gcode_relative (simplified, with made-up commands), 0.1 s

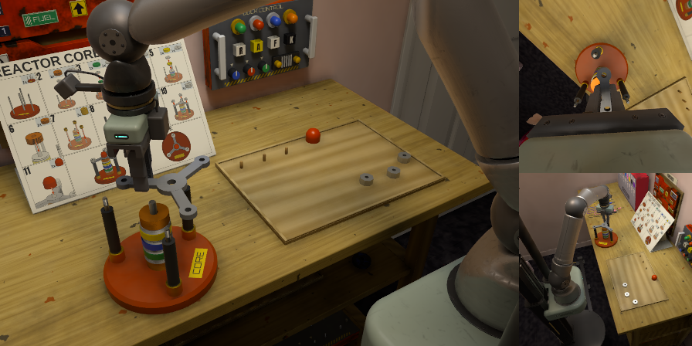R 397 422 1039, 0 -1 -100, 83 -55 0, 16. Base. Camera -211 582 1479, 70 -42 -58, -51 -86 1

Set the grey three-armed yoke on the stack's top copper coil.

G91 G1 X-1.0 Y2.3 Z-2.8 A0.0 B0.0 C0.0 S0.1
